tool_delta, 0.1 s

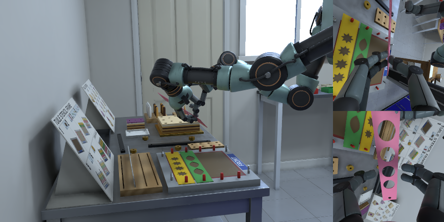R 72 217 1253, -73 64 -25, -49 -74 -47, 50, tips 0 -34 132, 12 33 132, -12 33 132. L 91 247 1130, 45 71 54, 73 -64 24, 0, tips 0 6 145, 12 -7 146, -12 -6 146. Base. Camera 450, -1 20 98, 100 3 0

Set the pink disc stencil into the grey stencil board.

R499500500500500500501t500500500i500500500m500500500 L501501501500500500501t500480488i500517491m500517491 B475552499
